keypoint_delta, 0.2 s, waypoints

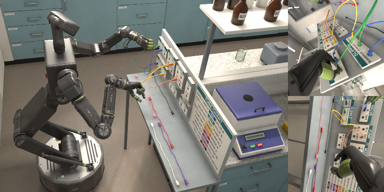R 73 1227 1387, 65 60 -46, 58 0 81, 11, tips 15 28 125, 16 65 125, 6 44 74, -10 40 66, -22 39 60. L 156 1119 1812, 93 26 28, -28 0 96, 0, tips 17 -38 123, 16 -57 124, 7 -43 69, -10 -41 61, -22 -40 55. Base. Camera 1373, 5 66 75, 100 -7 0

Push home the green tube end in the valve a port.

R502501500500500500500500500t500499500i500501500m500500499r500500500l501500499 L495498499496500511503500488t498511501i499491501m500500502r500501503l500500501 B500500500
